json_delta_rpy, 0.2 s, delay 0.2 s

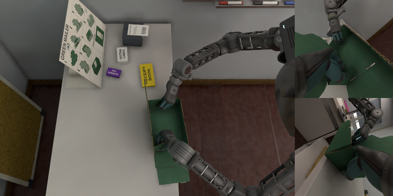R 590 -84 798, 56 11 -82, 1 99 14, 3, tips 10 39 121, 20 55 125, 5 59 123, -13 63 120. L 590 129 824, 33 3 -94, -17 98 -3, 0, tips 16 -33 122, 21 -45 124, 4 -43 123, -12 -42 119. Base. Camera 662 544 2147, 0 -44 -90, -100 0 0

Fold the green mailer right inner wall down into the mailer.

{"right": {"position": {"x": 0.1, "y": 0.4, "z": 0.2}, "grip": 0.00, "thumb": {"thumb_x": -1.1, "thumb_y": -7.1, "thumb_z": 2.3}, "index": {"index_x": 1.0, "index_y": 3.6, "index_z": 0.8}, "middle": {"middle_x": -0.1, "middle_y": 2.0, "middle_z": 0.2}, "ring": {"ring_x": 0.0, "ring_y": 0.9, "ring_z": 1.0}}}
